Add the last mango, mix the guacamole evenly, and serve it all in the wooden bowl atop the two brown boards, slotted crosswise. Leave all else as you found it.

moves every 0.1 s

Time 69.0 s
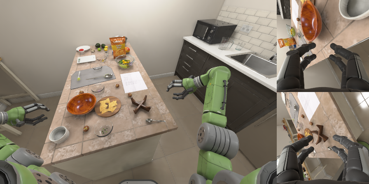C545 R552617370433571524566571475054t518465647i518535646m482534647r482465646e565593285 L355632339540567563465574443038t518527647i518473646m482473647r482527646e398605266 E500545

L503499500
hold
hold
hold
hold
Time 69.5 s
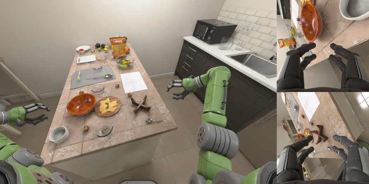C545 R552617370433571524566571475054t518465647i518535646m482534647r482465646e565593285 L356632339540567563465574443038t518527647i518473646m482473647r482527646e399605266 E500545

hold
hold
L517498506500508500500
L533497514500515500500
L539497519500517501500
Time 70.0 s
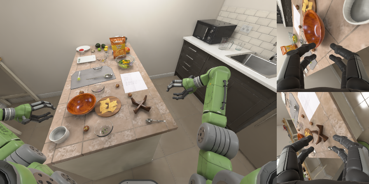C545 R552617370434571524566571475054t518465647i518535646m482534647r482465646e565593286 L365632343548567557457574449038t518527647i518473646m482473647r482527646e400604269 E500545

L537498517500516501500
L523498510500510500500
L509499502
hold
